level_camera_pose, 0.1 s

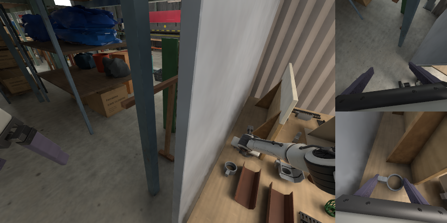R 457 637 557, 41 76 50, 77 0 -63, 87. L -312 263 197, -4 94 34, 99 0 11, 128. Base. Camera 654, 0 54 84, 100 0 0
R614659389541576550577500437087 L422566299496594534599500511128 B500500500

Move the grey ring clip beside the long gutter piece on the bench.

R614658389541576550577500437077
